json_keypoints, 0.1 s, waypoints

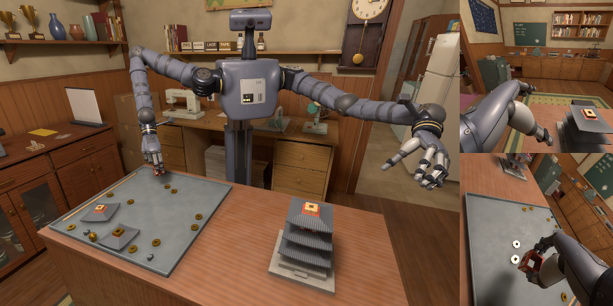R 222 -465 114, -1 0 -100, 100 9 -1, 37, tips 15 20 124, 24 72 125, 6 72 125, -10 41 58, -21 40 52. L 787 145 293, 3 -70 -71, -93 24 -28, 96, tips 15 12 123, 21 -106 124, 4 -106 125, -13 -107 122, -28 -104 102. Base. Camera 1151 -387 580, -88 23 -42, 26 97 -1
{"right": {"points": [222.9, -465.2, 233.9, 193.7, -467.7, 114.2, 250.1, -462.4, 113.7], "thumb": [15.1, 20.1, 124.2], "index": [23.7, 71.8, 125.5], "middle": [6.0, 71.6, 125.2], "ring": [-10.0, 40.9, 57.5], "little": [-21.3, 40.1, 52.3]}, "left": {"points": [783.2, 229.0, 378.4, 733.0, 158.9, 276.8, 841.0, 131.1, 308.8], "thumb": [15.1, 12.0, 123.1], "index": [21.1, -105.7, 124.2], "middle": [4.0, -106.2, 125.3], "ring": [-12.5, -106.9, 121.5], "little": [-28.1, -104.4, 102.2]}, "base": [0.0, 0.0, 0.000]}

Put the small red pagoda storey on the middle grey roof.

{"right": {"points": [300.4, -452.9, 276.3, 279.0, -452.7, 156.3, 321.3, -452.8, 156.2], "thumb": [16.5, 40.7, 119.3], "index": [22.7, 61.1, 123.3], "middle": [5.6, 60.9, 122.1], "ring": [-10.4, 41.2, 56.9], "little": [-20.9, 40.2, 52.1]}, "left": {"points": [782.0, 227.8, 380.1, 731.6, 158.2, 278.2, 839.9, 130.7, 309.5]}, "base": [0.2, 0.0, 0.000]}
